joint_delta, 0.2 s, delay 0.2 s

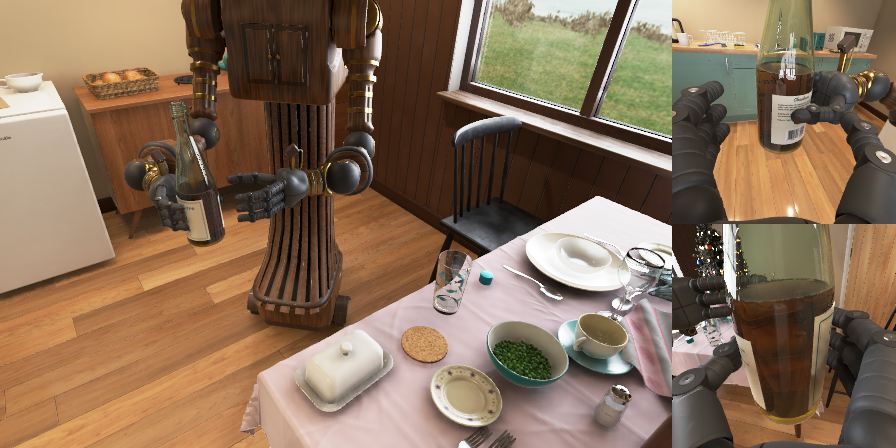R joints 23 -3 77 83 -59 12, 697 -12 257, 50 86 2, 86 -50 -1, 71, tips 0 -44 144, 23 45 146, 0 44 146, -23 44 146. L joints 17 4 90 85 -62 19, 658 62 279, 50 -87 0, -87 -50 0, 112, tips 0 66 145, 23 -64 147, 0 -64 147, -23 -64 147. Torso joints 785. Camera 1393 387 715, -83 -13 -55, -17 99 2

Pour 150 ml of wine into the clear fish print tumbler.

R499499506497500504486t500536492i500482497m500481498r500480497 L537443462438500497491t500496500i500508500m500506500r500508500
